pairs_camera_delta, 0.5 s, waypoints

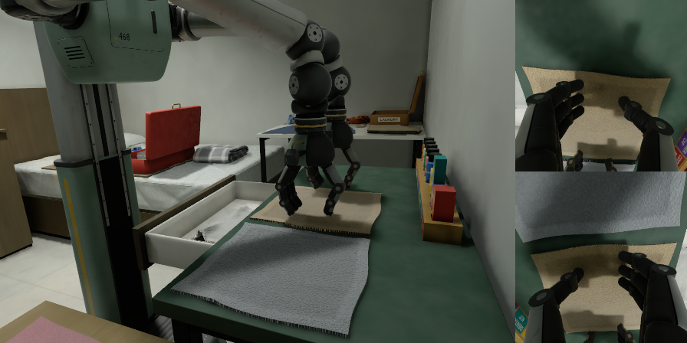R 106 67 651, 5 97 25, -90 -7 43, 52, tips 0 -36 145, 23 34 147, 0 34 147, -23 34 147. L 183 22 801, 4 97 26, 91 7 -42, 52, tips 0 36 145, 23 -34 147, 0 -34 147, -23 -33 147. Base. Camera 1121, -5 -97 -25

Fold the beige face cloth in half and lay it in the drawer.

R: position x=+2 y=+15 z=+5 rotation rx=+0.3 ry=+0.6 rz=-0.3 grip=+1 thumb thumb_x=+0 thumb_y=+0 thumb_z=+0 index index_x=+0 index_y=+0 index_z=+0 middle middle_x=+0 middle_y=+0 middle_z=+0 ring ring_x=+0 ring_y=+0 ring_z=+0 | L: position x=+0 y=+13 z=+3 rotation rx=-0.4 ry=+0.5 rz=-0.1 grip=+1 thumb thumb_x=+0 thumb_y=+0 thumb_z=+0 index index_x=+0 index_y=+0 index_z=+0 middle middle_x=+0 middle_y=+0 middle_z=+0 ring ring_x=+0 ring_y=+0 ring_z=+0 | base forward=+0 left=+0 turn_left=+0.0
